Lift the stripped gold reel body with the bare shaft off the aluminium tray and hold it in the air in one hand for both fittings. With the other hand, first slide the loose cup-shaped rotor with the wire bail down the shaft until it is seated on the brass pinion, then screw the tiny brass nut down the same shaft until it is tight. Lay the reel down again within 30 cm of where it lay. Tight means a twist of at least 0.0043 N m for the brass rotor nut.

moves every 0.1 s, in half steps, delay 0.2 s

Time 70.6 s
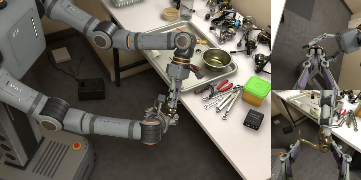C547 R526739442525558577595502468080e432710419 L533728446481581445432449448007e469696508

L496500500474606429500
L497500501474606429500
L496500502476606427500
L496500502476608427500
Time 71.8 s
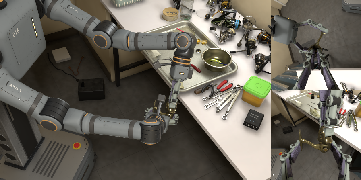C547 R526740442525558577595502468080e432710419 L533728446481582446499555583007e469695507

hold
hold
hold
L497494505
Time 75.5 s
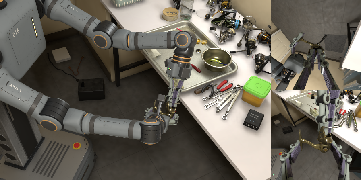C547 R526739442525558577595501468080e432710419 L534727447481582446585541532007e469696508

hold
hold
hold
hold
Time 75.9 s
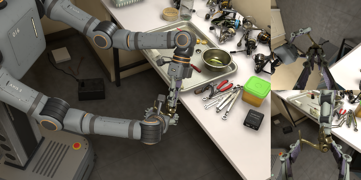C547 R526739442525558577595502468080e432710419 L534727447482582445560553559007e469696508

hold
L494502498
L493508496498506496500
L494508494492536476500
L495504497483570453500
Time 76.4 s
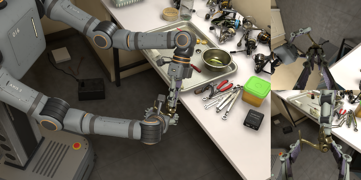C547 R526739442525558577595501468080e432710419 L533728447482582445561553559007e469696508

L497502498477596435500
L496500500476606430500
L496500500476608427500
L496500500476608427500
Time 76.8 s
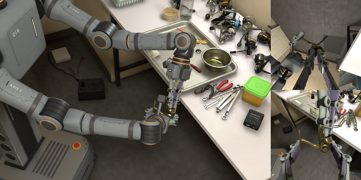C547 R525740442525558577595502468080e432710419 L533728446481581445590536523007e469696508

L496500500474606429500
L494500501476606430500
L494500501474606429500
L494500501476608427500
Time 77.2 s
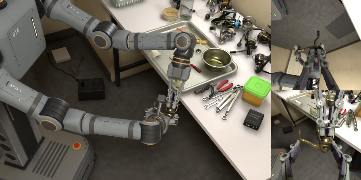C547 R526740442525558577595502468080e432710419 L533728446481581445587488453007e469696508

L496502500476608427500
L496502500477608428500
L496500500477608428500
L494500501476608430500
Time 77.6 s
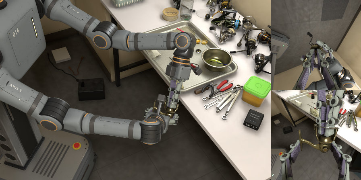C547 R526740442525558577595502468080e432710419 L533728446482582445539455420007e469696508

L494500501474608429500
L494500501474608429500
L494502501476608427500
L496502502476606427500
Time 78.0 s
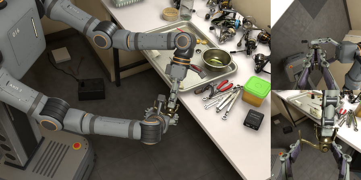C547 R526740442525558577595502468080e432710419 L533728446481581445463442427007e469696507

L497502501476606427500
L497500501477606428500
L496500500477608428500
L496500500477608428500
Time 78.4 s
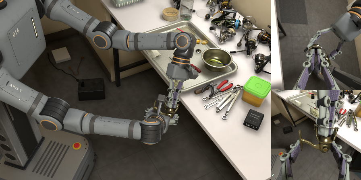C547 R526740442525558577595502468080e432710419 L533728447482581445409464477007e469696508

L494500501474608429500
L494500501474608429500
L494500501474608429500
L496500500476606427500
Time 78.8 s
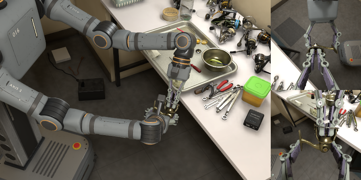C547 R526739442525558577595502468080e432710419 L533728446481582445409507541007e469696507

L496500500476606427500
L496500500476608427500
L494500501476608427500
L496500502477602433500
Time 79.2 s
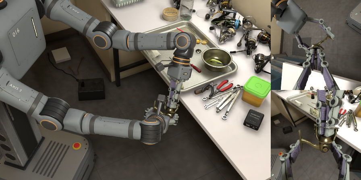C547 R526739442525558577595502468080e432710419 L533728446482582445462545581007e469696507

L496500502483572453500
L497500501492538476500
hold
L496500500
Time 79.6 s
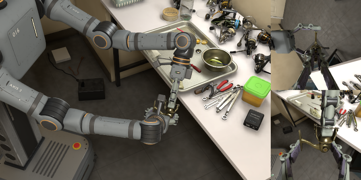C547 R526739442525558577595502468080e432710419 L533728447481581445525558577007e469696508

hold
hold
L497494505
L497492505502494504500
L498492506508464524500
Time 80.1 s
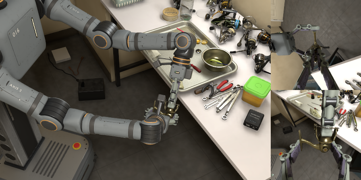C547 R526739442525558577595502468080e432710419 L533728447481582445528558577007e469696507

L497494505516430546500
L496496502521404563500
L496496502525394568500
L497498501526394571500
